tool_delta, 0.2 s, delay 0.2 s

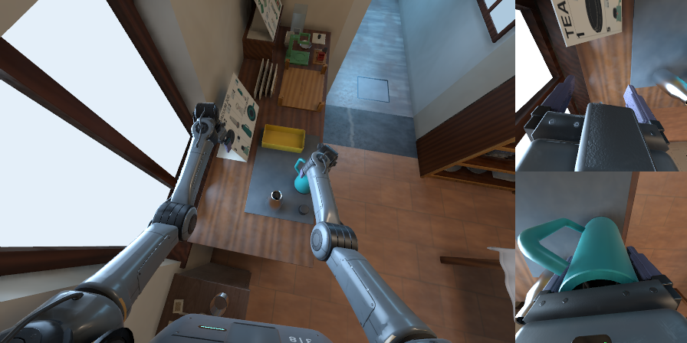R 267 868 323, 0 100 0, 100 0 5, 90. L -172 739 420, 0 100 0, 87 0 -49, 94. Base. Camera 1894, 0 93 36, 100 0 0

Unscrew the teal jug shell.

R493499514500500473490 L498500500500500500500
